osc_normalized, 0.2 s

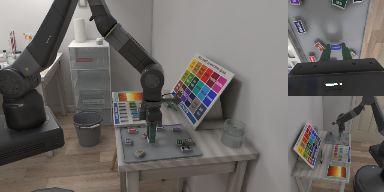R 417 -367 839, 0 0 -100, -39 -92 0, 30. Base. Camera 2 -936 1292, 51 77 -39, 83 -55 2

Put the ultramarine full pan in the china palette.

[0.010, 0.040, 0.079, 0.001, 0.000, 0.196, 0.52, 0.000, 0.000, 0.000]
